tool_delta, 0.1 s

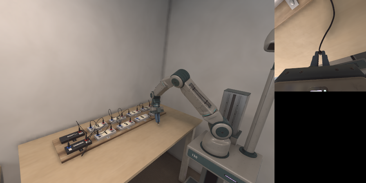R 202 566 996, 13 93 -35, 94 0 35, 11. Base. Camera 646, 1 30 96, 100 -4 0

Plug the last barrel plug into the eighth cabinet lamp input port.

R521477478499519497489 B500500500
